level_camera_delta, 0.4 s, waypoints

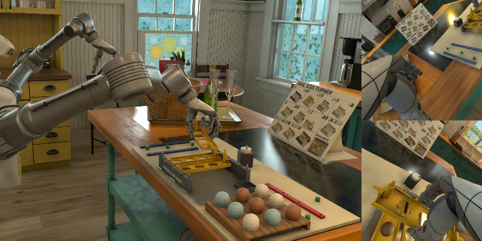R 92 411 1298, 0 100 1, 98 0 21, 50, tips 13 17 134, 26 83 135, 7 84 135, -11 46 60. L -318 266 1734, 0 100 0, -99 0 -12, 104, tips 9 10 133, 25 -112 135, 6 -113 135, -11 -113 131. Base. Camera 561, 1 27 96, 100 -4 0

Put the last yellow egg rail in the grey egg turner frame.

R517501469500552500485t502529493i499484497m499485496r500500500 L500500500500500500500 B500500500
